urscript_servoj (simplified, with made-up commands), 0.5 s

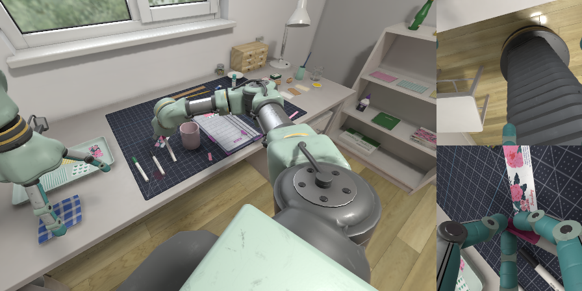R joints 75 55 -90 94 61 -69 -85, 644 -389 90, 62 -17 -76, -71 30 -64, 10, tips 0 -11 146, 12 7 146, -12 7 146. L joints 99 9 -82 94 -122 122 -45, 452 -30 268, 0 0 -100, 0 -100 0, 142, tips 0 82 147, 71 -41 147, -71 -41 147. Torso joints 335. Camera 77 -66 612, 44 -55 -71, -78 -62 0
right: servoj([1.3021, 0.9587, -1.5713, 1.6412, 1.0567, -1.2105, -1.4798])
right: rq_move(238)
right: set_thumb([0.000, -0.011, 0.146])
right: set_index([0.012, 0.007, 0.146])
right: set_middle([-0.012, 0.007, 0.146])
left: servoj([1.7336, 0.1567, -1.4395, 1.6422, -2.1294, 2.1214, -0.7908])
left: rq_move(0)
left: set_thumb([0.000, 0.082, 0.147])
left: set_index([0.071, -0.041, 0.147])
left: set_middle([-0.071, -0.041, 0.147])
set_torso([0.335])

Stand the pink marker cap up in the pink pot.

right: servoj([1.1894, 1.0551, -1.5111, 1.9244, 0.5881, -1.2928, -1.1619])
right: rq_move(255)
right: set_thumb([0.000, -0.008, 0.144])
right: set_index([0.007, 0.004, 0.143])
right: set_middle([-0.005, 0.005, 0.143])
